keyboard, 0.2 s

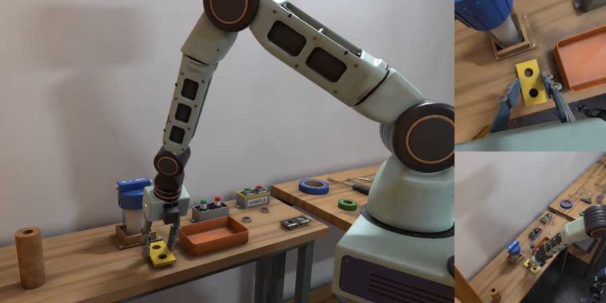R -163 469 856, -18 93 33, 89 1 46, 52. Camera 505, 1 24 97, 100 -3 0

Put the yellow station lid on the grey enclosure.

> d8 r32 w6 k2 e7 x9
